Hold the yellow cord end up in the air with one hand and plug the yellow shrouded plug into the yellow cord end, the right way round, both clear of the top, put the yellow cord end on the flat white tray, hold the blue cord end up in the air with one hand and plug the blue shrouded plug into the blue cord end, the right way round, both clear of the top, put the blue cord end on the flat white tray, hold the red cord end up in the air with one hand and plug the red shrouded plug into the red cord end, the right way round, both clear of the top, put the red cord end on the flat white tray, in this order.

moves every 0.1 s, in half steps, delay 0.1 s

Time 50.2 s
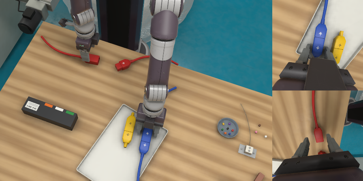C564 R469776424501600500522500598059e466648432 L527784345496596473403502522050e531672404

L491442538500508496500
L486460560501516494508
L479482582502524492500
L475498598502530492500
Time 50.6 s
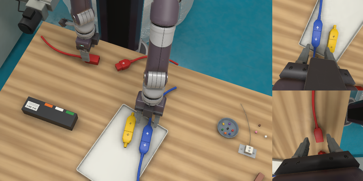C564 R469776424501600500522500598059e466648432 L524774354497596473405505530058e529658407

L472502606502534492500
L472502606504534493500
L472502606504536493500
L475502605505536496500
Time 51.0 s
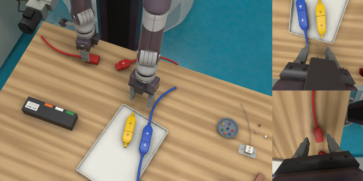C564 R469776424501600500522500598059e466648432 L519774376496597475416510553058e523651411

L476500603504536497500
L475500600503538499500
L475502600504538502500
L476504599506536506500
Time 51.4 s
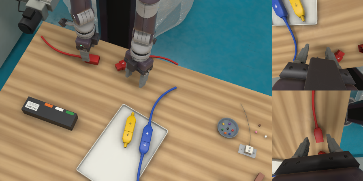C564 R469776424501600500522500598059e466649432 L513775397491597478434511574058e519649415

L476504594506532510500
L476504587507530513500
L481502565508522511500
L489502542507512508500
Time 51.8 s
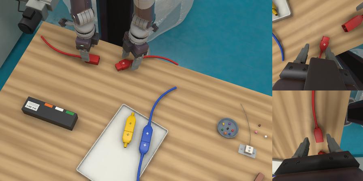C564 R469776424501600500522500598059e466649432 L508776416481597485452504588058e517651416

L495502522
L498500508501502503500
hold
hold
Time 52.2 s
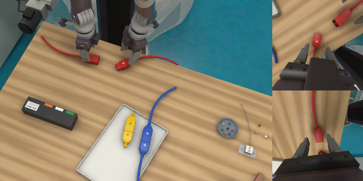C564 R469776424501600500522500598059e466649432 L507776419477597488455501589058e517652416

hold
hold
hold
R498506504 L498504499
R497516505499500502500 L496512495
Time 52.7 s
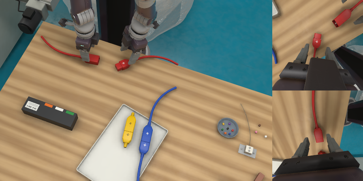C564 R468776424501600500522500598059e466649432 L507776419477597488455501589058e517652415

R497530505 L493524492500498500500
R497538505 L493532492
R498540504 L493534496
R498538504 L496532500
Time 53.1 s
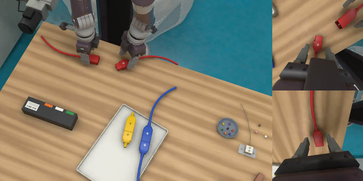C564 R468784425500600500522500598059e466657433 L506783417477597488454500589058e516659414

R500530504 L497524501500500500500
R501520503 L497516501
R499510502 L499508502500500500500
R499504502499500502460 L501502503500500500460
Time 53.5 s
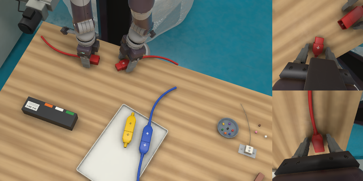C564 R468789425500600500522500598059e465662433 L505787417477597488454500589058e515663413

R499500502499500502460 L500496500500500500460
R500496500499500502460 L499496502500500500460
hold
hold
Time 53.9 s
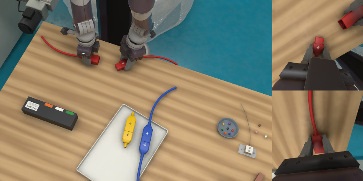C564 R468789425500600500522500598033e465663435 L505787417477597488454500589033e515663413

hold
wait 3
R501498503
Re504498493
Re504498488
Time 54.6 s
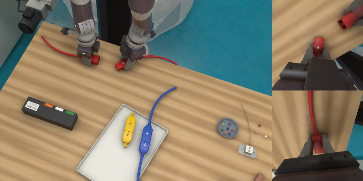C564 R468789425499600500522500598033e465663436 L505787417477597488454500589033e515663413

Re503496486
Re503498486
Re503498486
Re503498486
Re503498486
R499496502 L499496502
R499486502 L499486502
R501470503 L501470503
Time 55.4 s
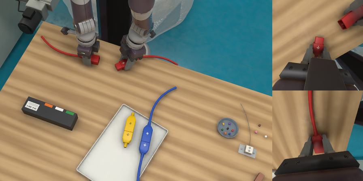C564 R468789425499600500522501598033e465662437 L505787417477597488454500589033e515662413

R501446503 L501446503
R499426502500498500500 L499426502502498501500
R495420493496492498500 L496422500505496503500
R492426482490488497500 L492430498509492509500
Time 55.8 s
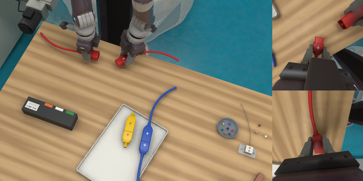C564 R468776424500600498521502598033e463648439 L505774417477597489453499588033e517647417

R488442471486486497500 L488448496513490514500
R487456466485484494500 L488464493515488515500
R491460461484482491500 L488472493517488516500
R493458453480478487500 L486470492519486519500
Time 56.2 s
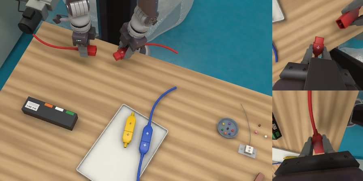C564 R466765418504599488510512599033e459638438 L503764416468595495447487584033e522639417

R496456448476478482500 L483468493522482523500
R497454446474480481500 L481468494522480523500
R500454445474480481500 L478468495523480524500
R503456445472480480500 L480468496523482524500
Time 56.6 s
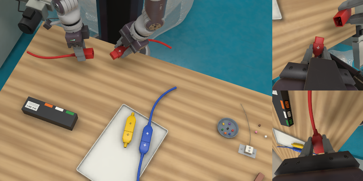C564 R466755406520594473497528596033e451632437 L499757414453588505441465573033e528637415

R505458444473482479500 L481468492522482526500
R506460447474482477500 L480468491524480527500
R508462447474482477500 L480468491525480525500
R509462450472484476500 L480468491523482524500
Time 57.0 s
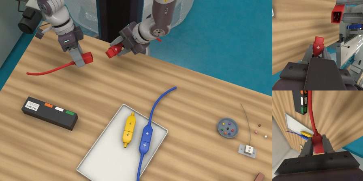C564 R467747394539583460490547587033e443632436 L495750412437576512440442555033e533638413

R509462450472484476500 L478470490523482524500
R510464453472484476500 L477470492523482524500
R510466456472486476500 L480470491523480524500
R510470460472486476500 L481470490525480525500
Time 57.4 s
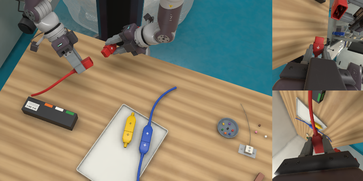C564 R470739383558565451490565575033e437636433 L490744410423562515446424536033e536640412

R510472465471486478500 L481470490525482525500
R509474466471486478500 L482472488523482524500
R509476471470488475500 L480472487523480524500
R511480476470488475500 L479472489523480524500
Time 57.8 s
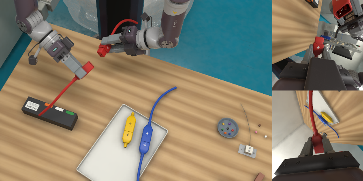C564 R472733375573543447495580559033e432645429 L486738407411544513457410513033e538645410

R510484482471486478500 L482474490522482523500
R508488489471486478500 L489478492517486518500
R509492496469488477500 L492484493512490511500
R509498505469488477500 L496492500506496506500
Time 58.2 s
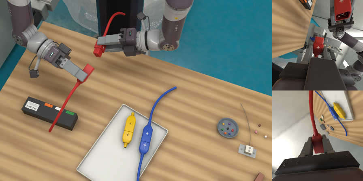C564 R474730371584518449505591541033e429657426 L483733404405529507470405495033e539648409

R509504514470488479500
R506510522470486479500 L499498502
R506516531470486479500
R505522537472486480500
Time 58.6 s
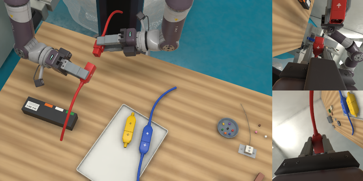C564 R476732374590493457517596521033e428674424 L482733404404527507472404493033e538648408

R505524537476486482500
R503518531482490488500
R502510522488494493500
R502504513
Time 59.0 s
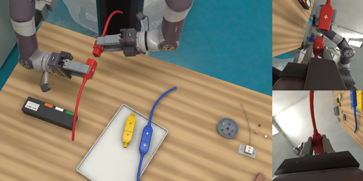C564 R477736380592477467527596508033e428686424 L482733404404528507472404493033e538648408

hold
hold
hold
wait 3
R503496504499498497500
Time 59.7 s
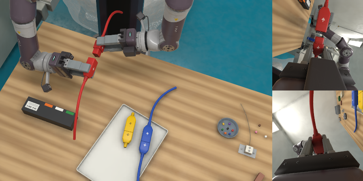C564 R477737381592476468527596507033e428686424 L482733404404528507472404493033e538648408

R507496508500498496500
R509494514502498496500
R509492516502496496500
R509494516
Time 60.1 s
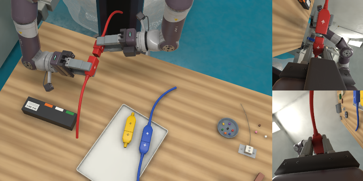C564 R478736383592474469530595508033e429686424 L482733404404527507472404493033e538648408

R506496515
R504496514
R504496514
R503496511
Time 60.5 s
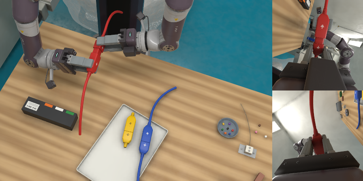C564 R480736386592474470530595509033e430685424 L482733404404527507472404493033e538648408

R502496508
hold
hold
hold
R501496510
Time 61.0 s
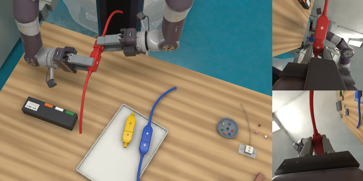C564 R480736386592474470530595508033e430685424 L483733404404527507472404493033e539648408

R503496515
R506496519
R507494520
R507494520
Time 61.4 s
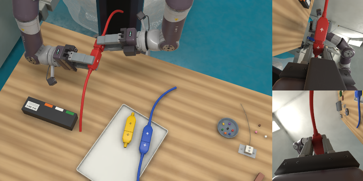C564 R480735389591474469530595508033e430684424 L483732405404527508472404493033e539648408

R506494519
R506494522
R508496523 L498502492498496499500
R509496521505494496500 L499504490493496501500
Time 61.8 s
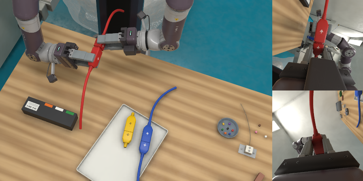C564 R480735390591474468529595508033e430683424 L483732406404527509473404493033e539649408

R510498519507492495500 L498504487490496501500
R507494517498496499500 L496500486502494496500
R505490516488498501500 L494496485510490494500
R507494517499494497500 L493500487499494497500
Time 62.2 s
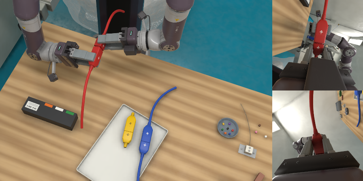C564 R481735391591474468529595506033e430682424 L483732406404527509472404492033e539648409

R508498518510492494500 L497504489487498502500
R507496517501496498500 L496502486498494499500
R506492515489498503500 L496496486512492495500
R505492516493496501500 L495498488505494496500
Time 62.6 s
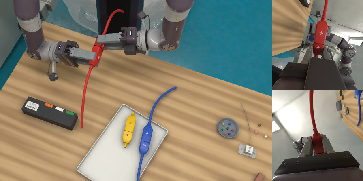C564 R481734391591474468529596506033e430682424 L483732405404527509472404491033e539648409

R507496517502494496500 L497502489496496500500
R508498515505494496500
L498502487496494500500
hold
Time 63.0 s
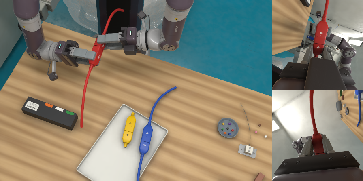C564 R481734391591474468529595507033e430682424 L483732406404527509473404493033e539648408

hold
R505498516506494497500 L495502488493498501500
R507498517509492496500 L495504488490498501500
R506496515498496499500 L495500488502494496500
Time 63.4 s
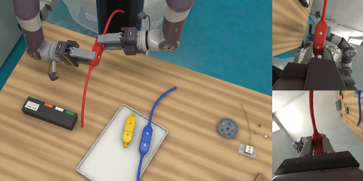C564 R481735392591475468530595510033e430682424 L483733406404526509474404495033e539649408

R506492515488498501500 L495496488511492492500
R502494508493498501500 L497498489506494497500
R502498501501494498500 L497502489497496501500
R499502493
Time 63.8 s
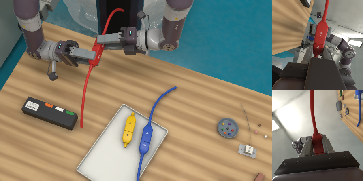C564 R481734391592474469529595507033e430682424 L483732405404527508472404492033e539648408

R497502489
R498500492
hold
hold
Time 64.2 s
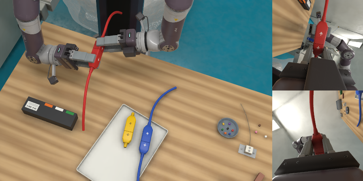C564 R481735390592473471530595508033e430684424 L482733403404528506472404492033e538648408

L501498507
R496508498e497510494 L501506507e501512498
R496524498e497526494 L501524507e501528498
R496540498e499542497 L502540505e501542498
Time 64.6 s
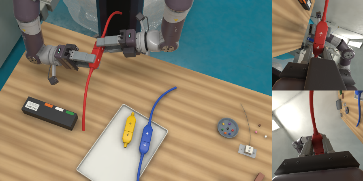C564 R481738390592474471530595508033e430687423 L482736403404528506472404492033e538651408

R498548499e500550500 L502546505e502550496
R498544499e500548500 L501542507e502546496
R497536501e499540502 L501536507e501540498
R497530501e500534500 L501528507e502534501
